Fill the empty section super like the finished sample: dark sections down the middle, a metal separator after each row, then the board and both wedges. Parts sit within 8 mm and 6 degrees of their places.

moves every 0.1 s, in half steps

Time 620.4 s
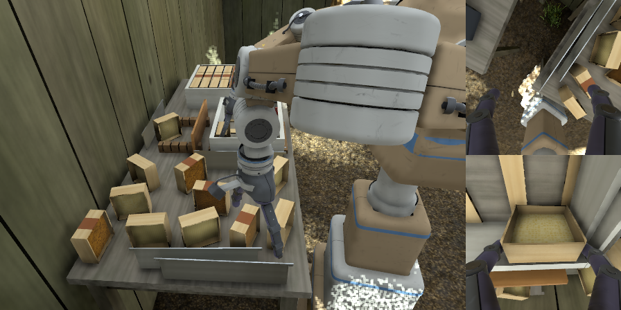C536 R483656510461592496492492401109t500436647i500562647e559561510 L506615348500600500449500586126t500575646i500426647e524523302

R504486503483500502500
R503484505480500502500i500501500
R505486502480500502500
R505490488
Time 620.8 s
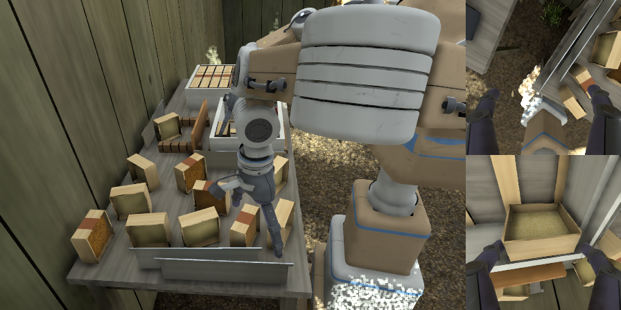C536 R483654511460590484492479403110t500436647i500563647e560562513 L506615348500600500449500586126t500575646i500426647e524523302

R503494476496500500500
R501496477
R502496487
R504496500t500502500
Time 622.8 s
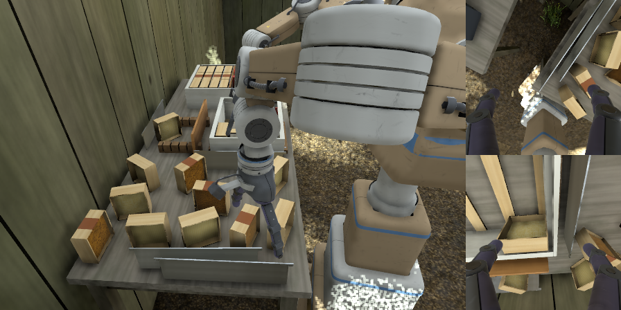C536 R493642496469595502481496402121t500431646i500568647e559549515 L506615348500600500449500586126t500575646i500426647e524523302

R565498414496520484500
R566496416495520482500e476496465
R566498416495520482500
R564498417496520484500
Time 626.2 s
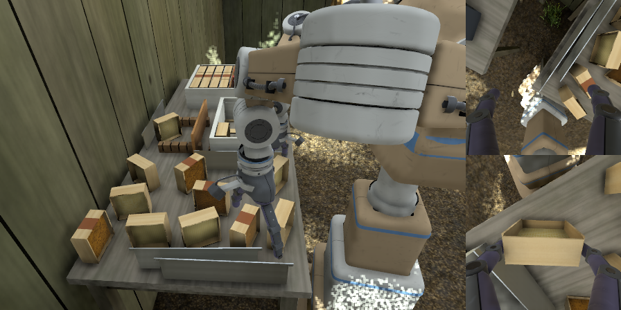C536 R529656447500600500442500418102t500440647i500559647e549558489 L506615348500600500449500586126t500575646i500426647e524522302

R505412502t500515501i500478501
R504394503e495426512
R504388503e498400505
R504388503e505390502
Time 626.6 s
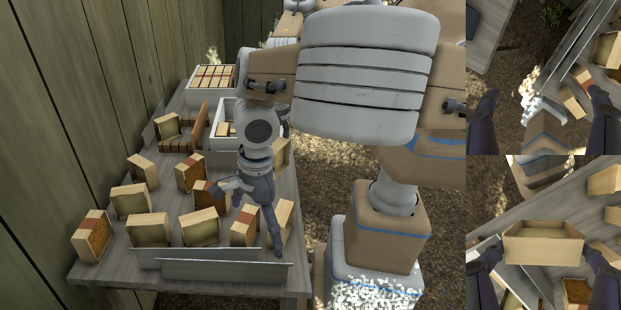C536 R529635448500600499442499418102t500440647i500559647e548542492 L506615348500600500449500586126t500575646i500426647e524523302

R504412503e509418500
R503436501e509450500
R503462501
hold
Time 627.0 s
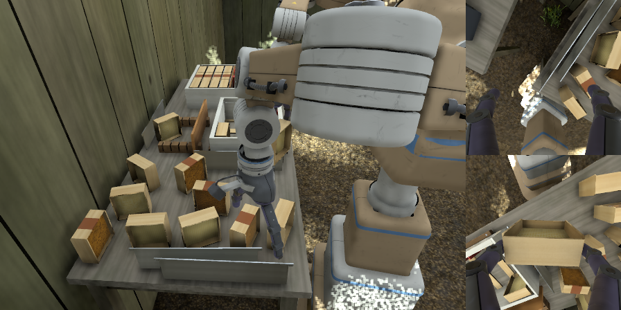C536 R529621448500600499442500418102t500440647i500559647e550530492 L506615348500600500449500586126t500575646i500426647e524523302

hold
hold
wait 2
R504498503
R503498505
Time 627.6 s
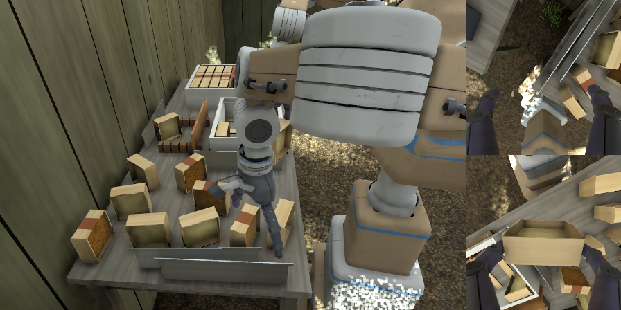C536 R529621448500600500442500418102t500440647i500559647e550530492 L506615348500600500449500586126t500575646i500426647e524523302

hold
hold
hold
B501498501
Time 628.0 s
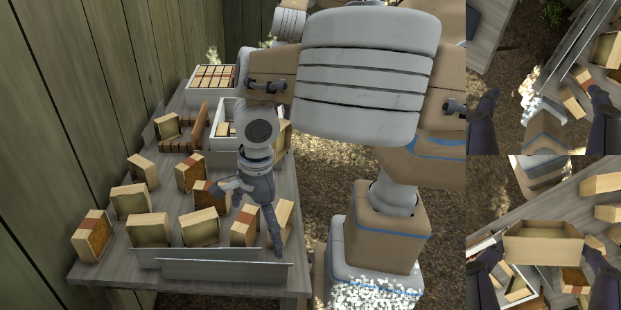C536 R529621448500600500442500418102t500440647i500559647e550530493 L506615348500600500449500586126t500575646i500426647e524523302

B504491502
B508482505
B512472508
B516463510
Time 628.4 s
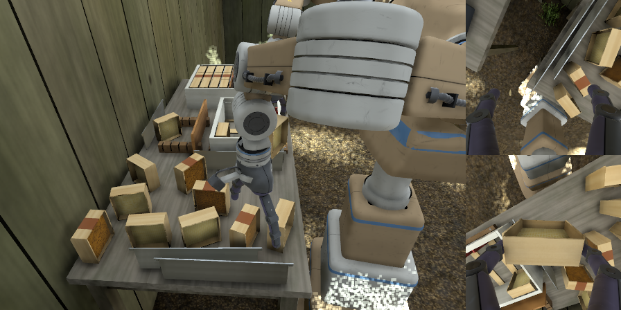C536 R527621456500600500444500417102t500440647i500559647e548530500 L505615356500600500448500585126t500575646i500426647e524523310

B520456512
B524448514
R503498501 B525444515
B527440516
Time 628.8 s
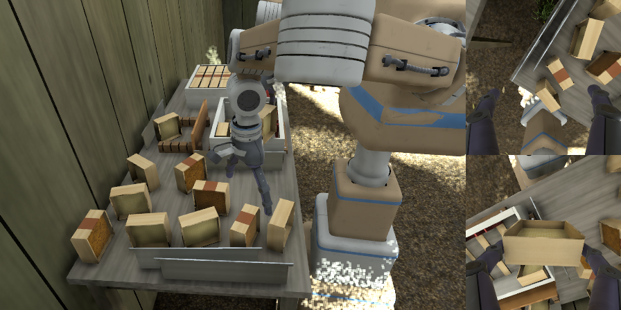C536 R520621478500600500447500415102t500440647i500559647e540530521 L503615376500600500444500583126t500575646i500426647e523523329

B528439517
B528438517
B527440516
B526442516
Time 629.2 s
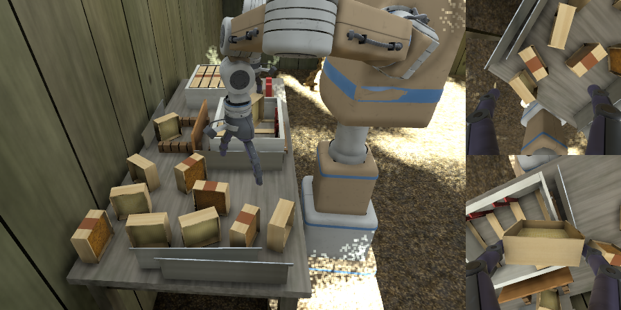C536 R511621502500600500452500412102t500440647i500559647e528530545 L499615399500600500440500580126t500575646i500426647e522523353

B524447515
B521454513
B518460511
B514468509
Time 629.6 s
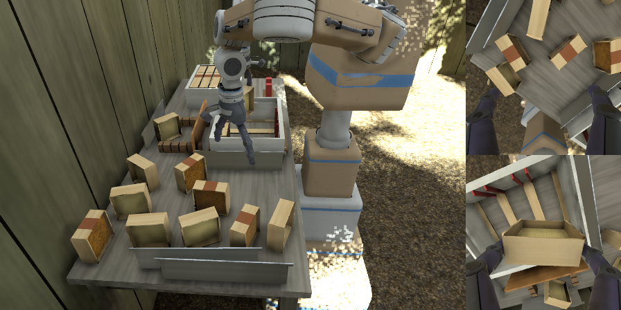C536 R503621519500600499455500411102t500440647i500559647e518530564 L495615416500600500437500578126t500575646i500426647e520523372

B510477506
B506486504
hold
hold
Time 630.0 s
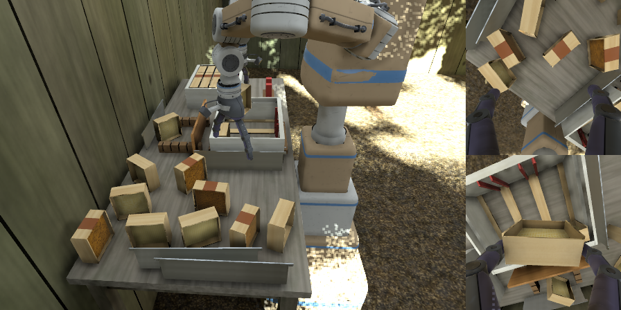C536 R502621523500600499456500410102t500440647i500559647e515530570 L494615420500600500436500577126t500575646i500426647e519523378

hold
hold
hold
hold
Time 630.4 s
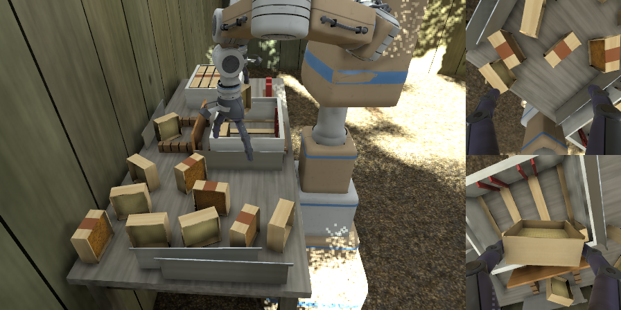C536 R501621523500600500456500410102t500440647i500559647e515530570 L494615420500600500436500577126t500575646i500426647e519523378

hold
hold
R497496529502492499500
R489496563503482501500
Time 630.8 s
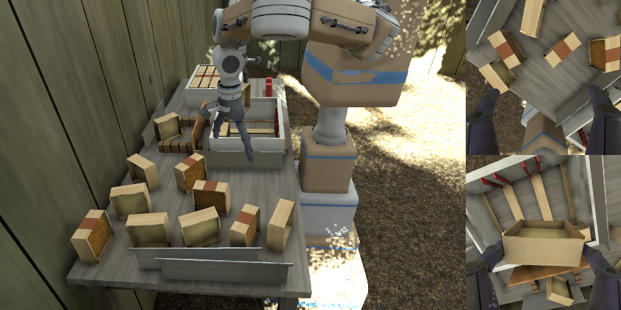C536 R501621526501600501460501409102t500440647i500559647e515529572 L494615420500600500436500577126t500575646i500426647e519523378

R484496591503476501500
R481496606504470500500
R479494612506468499500
R481494606506470499500e525486555
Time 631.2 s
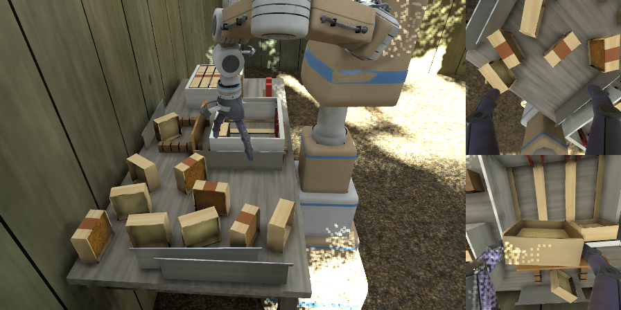C536 R496620549501600504480504402102t500440647i500559647e520528586 L494615420500600500436500577126t500575646i500426647e519523378

R485496586504476500500
R490496560504482500500
R495496532
hold
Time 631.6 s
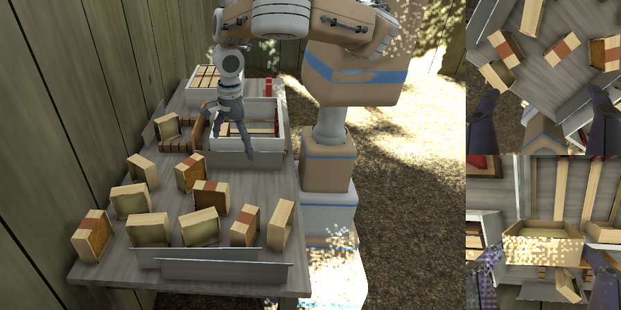C536 R493620560501600506491506401102t500440647i500559647e524526593 L494615420500600500436500577126t500575646i500426647e519523378

hold
hold
hold
hold
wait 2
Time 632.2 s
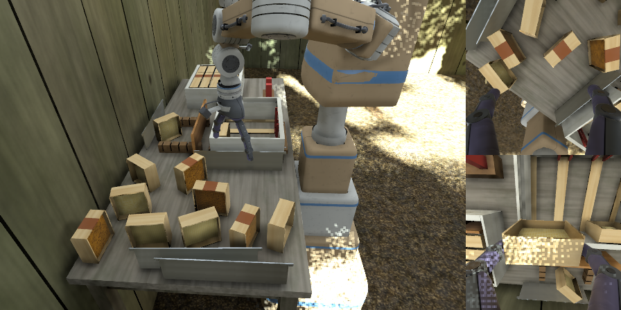C536 R493620560500600506491506401102t500440647i500559647e524526593 L494615420500600500436500577126t500575646i500426647e519523378

R493510499500498500500
R482522501
R479524500
R484524500
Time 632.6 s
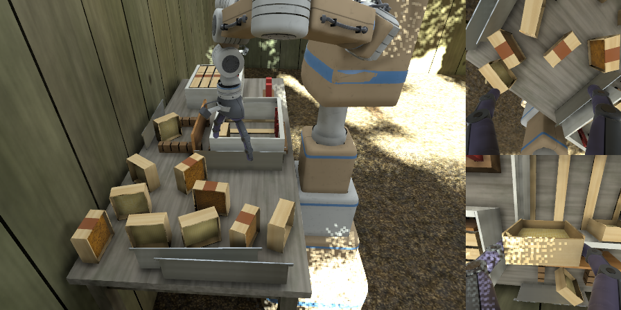C536 R489625560501600506492506401102t500440647i500559647e522529591 L494615420500600500436500577126t500575646i500426647e519523378

R491534500
R499548503
R503568501
R503584501
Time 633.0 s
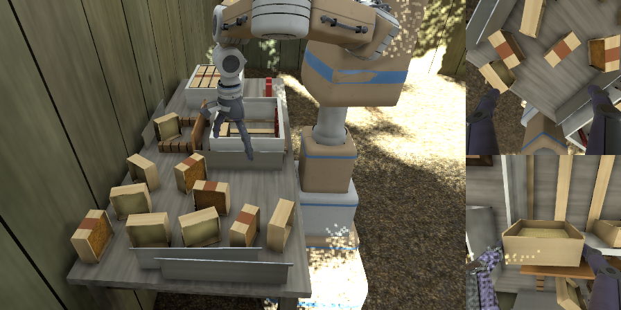C536 R488638560501600506492506401102t500440647i500559647e519536589 L494615420500600500436500577126t500575646i500426647e519523378

R503590501e486558483
R501584502
R498566501
R494540501499500503500t500510501i500482501
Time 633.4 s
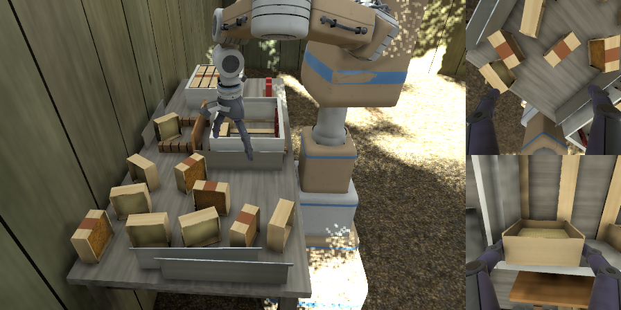C536 R488653560501600506492506401102t500440647i500559647e517548585 L494615420500600500436500577126t500575646i500426647e519523378

R496520502t500503501i500494501
Rt500499500i500501500
R503498501t500497500i500503500
Ri500503500
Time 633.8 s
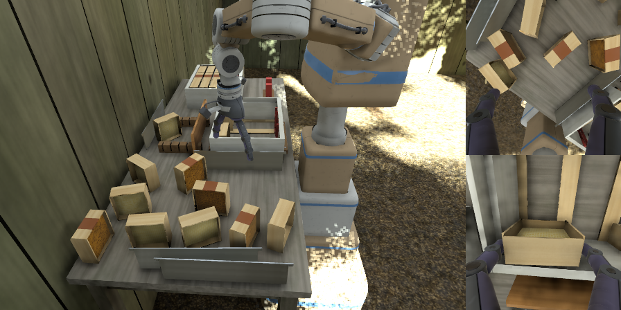C536 R487656560500600506492506401107t500437646i500561647e517550585 L494615420500600500436500577126t500575646i500426647e519523378

hold
R503496501i500500501
R502490499509500500500i500499500
R501486497518500499500
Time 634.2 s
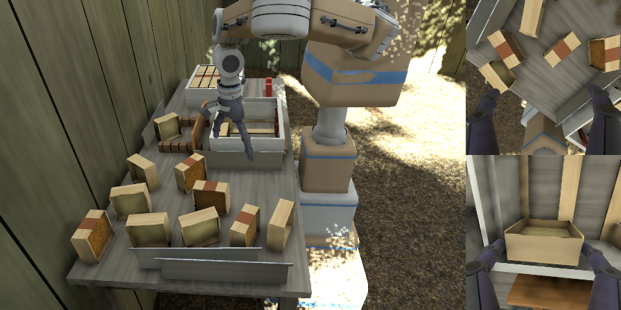C536 R487655560500599510492510401109t500436646i500562647e517550583 L494615420500600500436500577126t500575646i500426647e519523378

R502486495520500498500i500501500
R503486496520500498500
R504490511513500500500i500502500
R506496524i500501499
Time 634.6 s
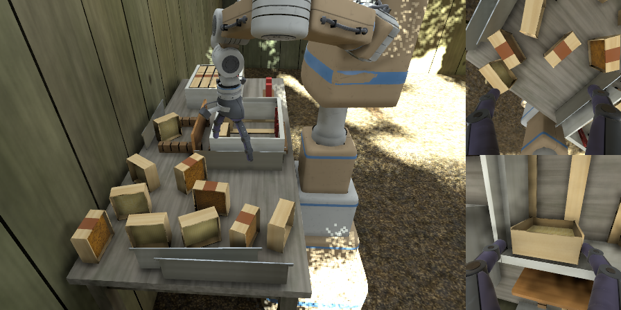C536 R487653561501598521492521403111t500436646i500563647e515549576 L494615420500600500436500577126t500575646i500426647e519523378

R504500525
R503498514e504512511
R504498498e502510499
R502494487497500499500e498504492
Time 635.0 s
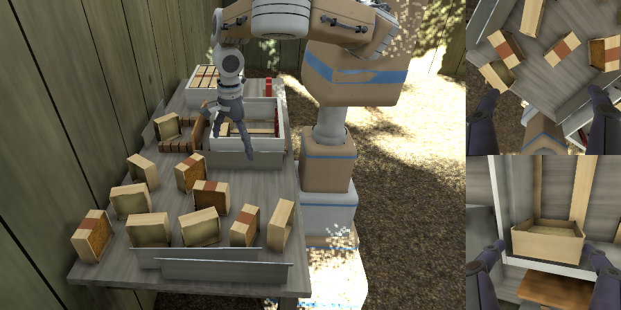C536 R487653563501598521492521403112t500436646i500564646e515550578 L494615420500600500436500577126t500575646i500426647e519523378

R501470490489500501500
R502448499479500503500
R505442504474500503500
R505450504476500502500
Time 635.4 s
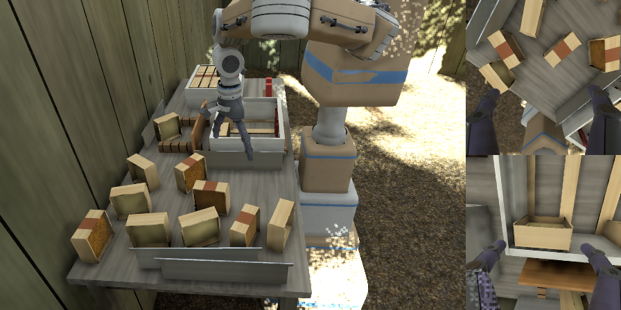C536 R487644562500600507492507401112t500436646i500564646e518545588 L494615420500600500436500577126t500575646i500426647e519523378

R504468503485500501500
hold
R502496499499500498500
hold
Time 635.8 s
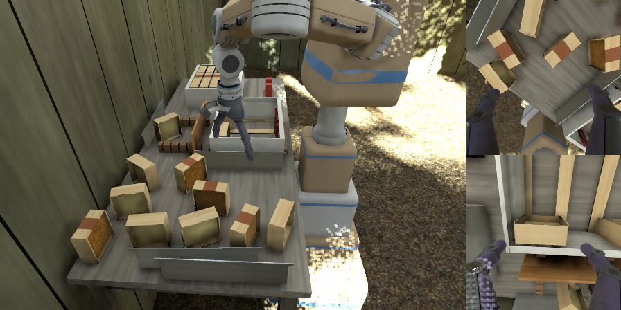C536 R487641562500600502492502400112t500436646i500564646e520543592 L494615420500600500436500577126t500575646i500426647e519523378

hold
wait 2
R504498503
R502498504
hold
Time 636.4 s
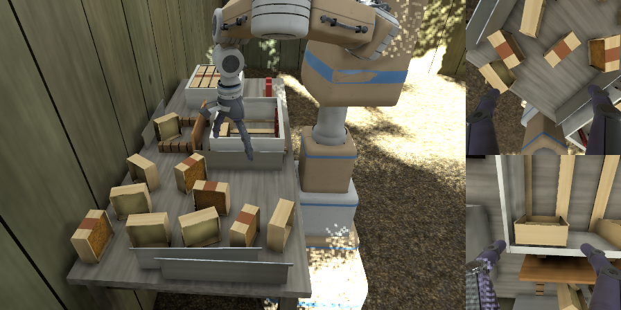C536 R487641562500600502492502400112t500436646i500564646e520543592 L494615420500600500436500577126t500575646i500426647e519523378

hold
hold
B500497500
B500487500
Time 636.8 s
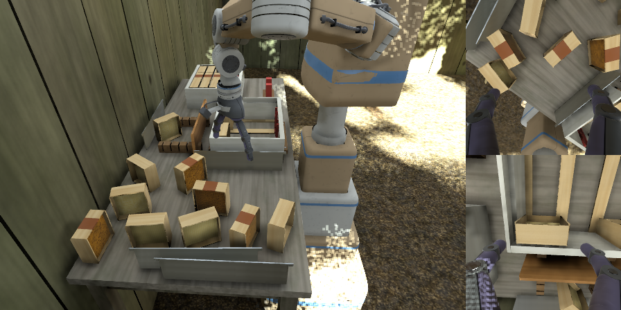C536 R487641562500600502492502400112t500436646i500564646e520543593 L494615420500600500436500577126t500575646i500426647e519523378

B500473500
B499460501
B499451501
B499442501
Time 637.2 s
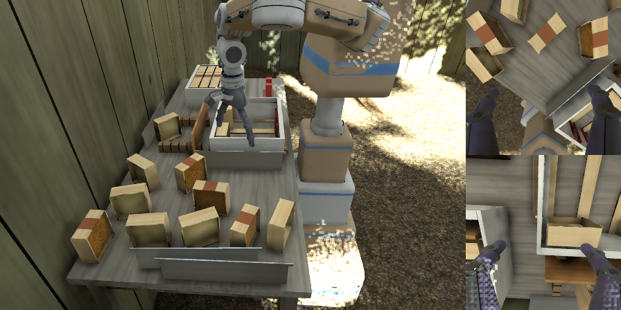C536 R489641581500600502492502400112t500436646i500564646e522543609 L496615439500600500436500577126t500575646i500426647e520522394

B499439501
B499439501
B499443500
B499450500
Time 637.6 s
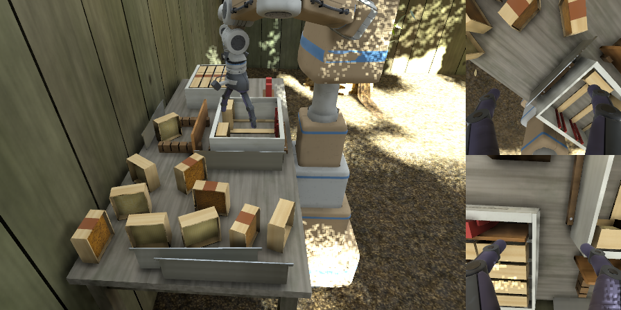C536 R491641606500600502492502400112t500436646i500564646e524543634 L499615464500600500436500577126t500575646i500426647e524523419

R504498500 B500462500
B500474500
B500488500
hold
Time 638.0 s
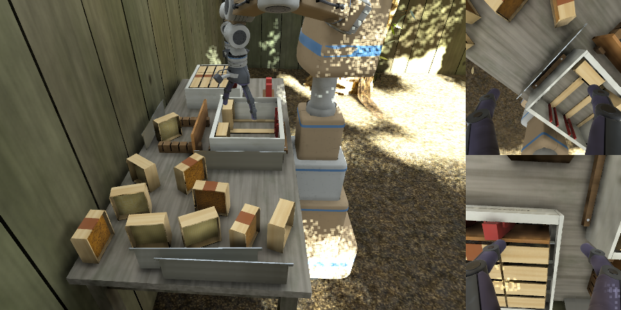C536 R492642615500600502492502400111t500436646i500564646e525543645 L500615474500600500436500577126t500575646i500426647e525523430

hold
hold
hold
R517486514498504501500 L494506485500492500500t500496500i500505500
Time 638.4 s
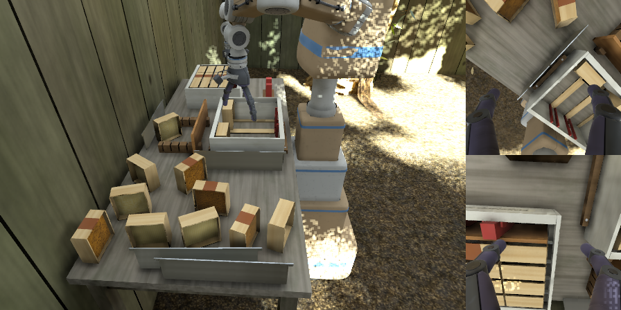C536 R492641614500600502492502400111t500436646i500564646e525543645 L500615473500600500436500577126t500575646i500426647e525523431

R535470522498508501500 L482518459500484500500t500495500
R551456531498512501500 L472530436500476500500t500496500i500503500
R559446536497514499500 L467536422498470501500t500491503i500514504
R564444542499514498500 L463540415498466501500t500499500i500501500
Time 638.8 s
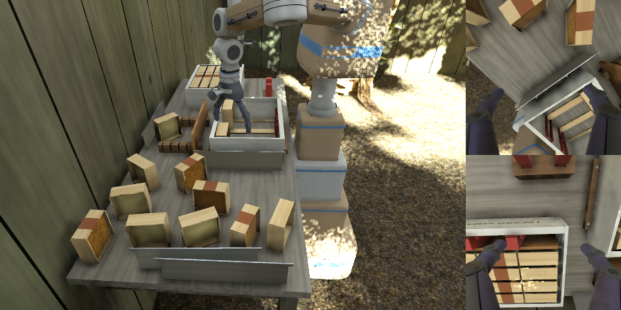C536 R501633621499600501484501401111t500436646i500564646e532538656 L494621461500600500424500566120t500569647i500432647e527528425

R561448542499514498500 L460540415498466501500t500491502i500515503
R549458532499512498500 L461540416499468503500t500484502i500526502
R535470522499508498500 L462540418499468503500t500503499i500495498
R520484512499504498500 L461540416499468503500e495542498
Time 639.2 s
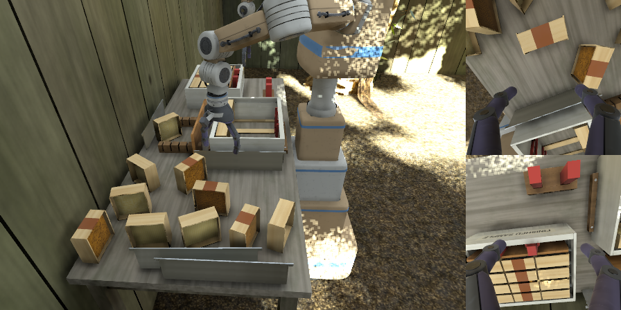C536 R512624628499600500476500403111t500436646i500564646e542534666 L484632440501600500409500542098t500560648i500446650e528535422

R507494505 L462540418498468501500i500480496e486548508
L463544420498468501500
L466544430499472503500
L479550452499482503500
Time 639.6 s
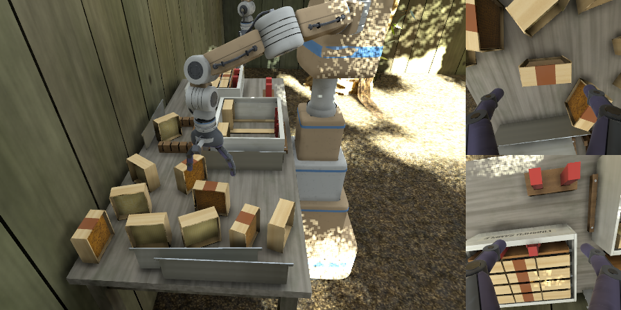C536 R512624628500600500476500403111t500436646i500564646e542533667 L477641425501600500403501524120t500569647i500432647e525544425

L489552476499490503500
L496534493
hold
L504498503498500501500
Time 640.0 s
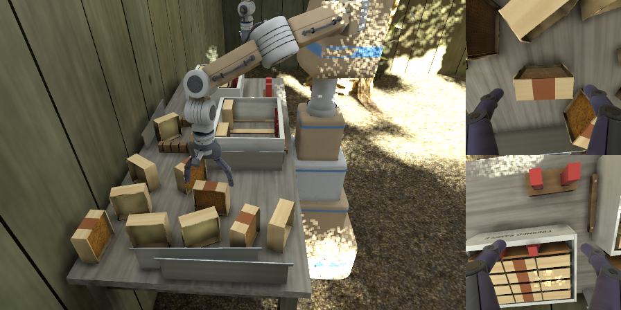C536 R512624628500600500476500403111t500436646i500564646e542533667 L475648421500600500402500519121t500569646i500432647e523550428

L504496503
L504500503
L502518499500498500500
L501538497
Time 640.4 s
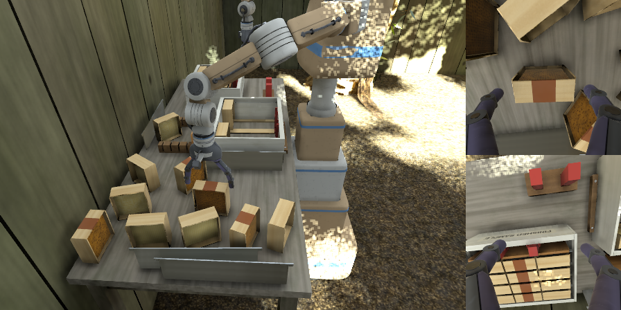C536 R512624628500600500476500403111t500436646i500564646e542533667 L475652421500600500402500518121t500569646i500432647e522551428

L502544499
L503534501
L504518500
hold
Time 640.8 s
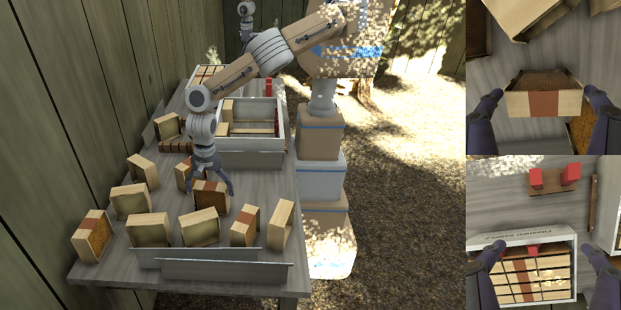C536 R512624628500600500476500403111t500436646i500564646e542533667 L475658421501600500402501518121t500569646i500432647e521557432

L504496503
Lt500494500i500506500
Lt500488500i500512500
Li500512500
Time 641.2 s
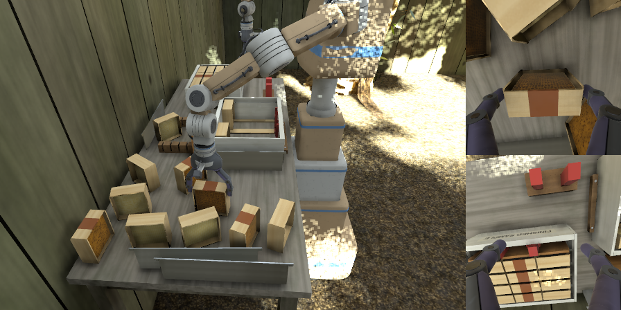C536 R512624628500600500476500403111t500436646i500564646e542533667 L475658421500600500402500518106t500561646i500439647e521557432

Lt500492500i500510500
Lt500503501i500504501
Lt500497502i500513502
Lt500490502i500520502
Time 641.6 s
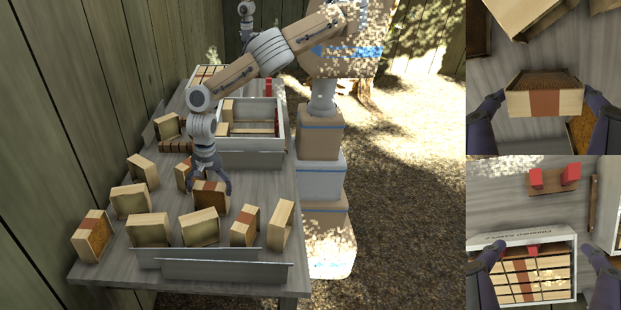C536 R512624628500600500476500403111t500436646i500564646e542533667 L475658421500600500402500518104t500562647i500442647e521557431

Lt500486502i500520502
L503492501t500483501i500522501
L503468501
L504438503
L504410503t500486501i500523500
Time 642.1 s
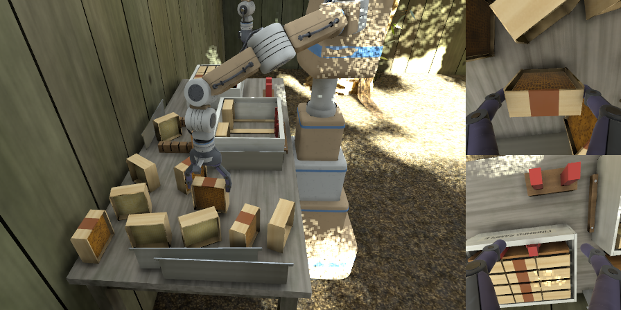C536 R512624628500600500476500403111t500436646i500564646e542533667 L475652421500600500402500518103t500561647i500442647e522552429

L505390502
L505382502500498500500
L505388509500496500500
L508408536500486500500
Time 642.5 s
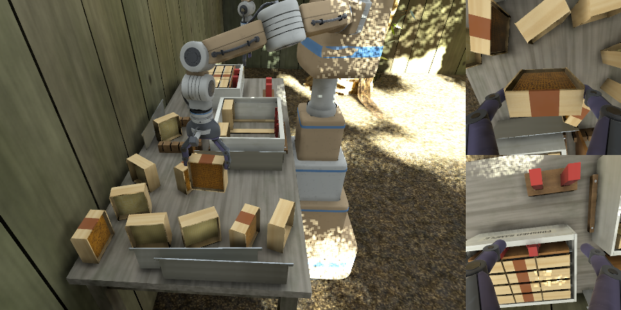C536 R512624628500600500476500403111t500436646i500564646e542533667 L475629421499600500401499517103t500561647i500442647e526539424

L513434566499474498500
L516466584501466497500
L516488592502462499500e486490517
L518496595502460499500e481486524
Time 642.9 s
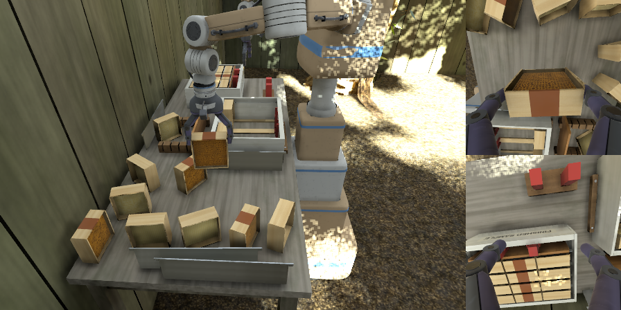C536 R512624628500600500476500403111t500436646i500564646e542533667 L477621438499600499400499494103t500561646i500442647e527534424

L518496595502462499500e477490529
L519498592502462499500e474488535
L519498592502460499500e471492539
L517496593502460499500e470496541
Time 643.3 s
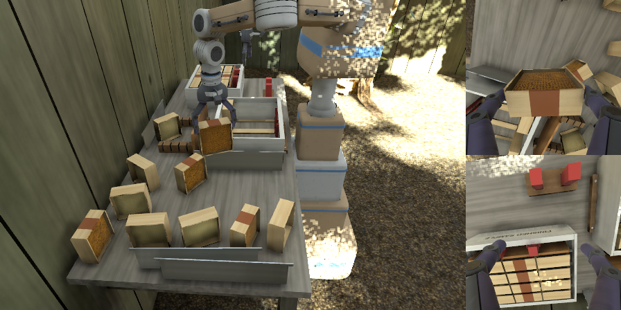C536 R512624628500600500476500403111t500436646i500564646e542533667 L481621457500600499406499466103t500561646i500442647e522532430

L517498593502460499500e470488549
L517498593500460500500e468490554
L517496593500460500500e469496556
L519498592503460501500e471498559
